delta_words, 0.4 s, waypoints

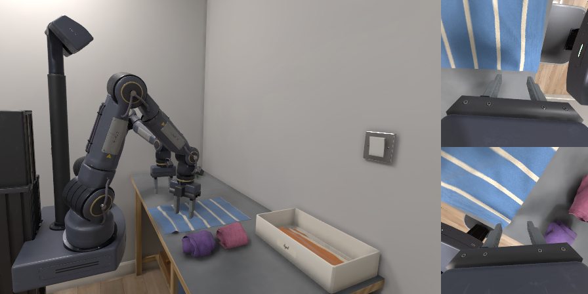R -124 389 914, -4 100 2, 89 5 -46, 55. L -259 388 1163, 0 100 0, -90 0 -44, 55. Base. Camera 1231, 1 14 99, 100 -4 0

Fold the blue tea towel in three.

R right 30 down 5 away 22 ccw 28 tipright 2 L right 42 down 3 away 17 tipaway 0 B500500500
